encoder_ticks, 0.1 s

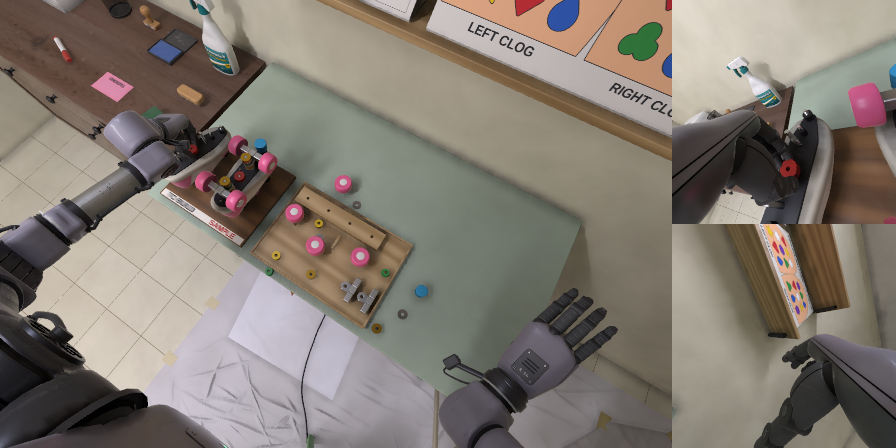R joints -26 0 136 123 21 -151, 444 -255 299, 75 -49 -44, 58 16 80, 96, tips 15 -12 123, 26 105 124, 5 106 125, -16 106 122, -40 102 103. L joints -15 54 91 27 -47 47, 419 617 140, 1 0 -100, -85 -53 0, 18, tips 15 -27 124, 22 -61 126, 5 -58 125, -11 -40 59, -27 -38 54. Torso joints 602. Base. Head 33 69. Camera 207 30 869, 30 20 -93, 54 -84 0
1747,2053,3595,3452,2286,330,96,15,-12,123,26,105,124,5,106,125,-16,106,122,-40,102,103,1881,2658,3088,2351,1515,2578,18,15,-27,124,22,-61,126,5,-58,125,-11,-40,59,-27,-38,54,602,0,0,2048,2423,2831

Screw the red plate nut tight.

1747,2052,3595,3452,2286,330,96,15,-12,123,26,105,124,5,106,125,-16,106,122,-40,102,103,1880,2660,3088,2352,1515,2579,3,15,-34,123,21,-56,124,5,-56,124,-11,-41,58,-27,-39,53,602,0,0,2048,2421,2830
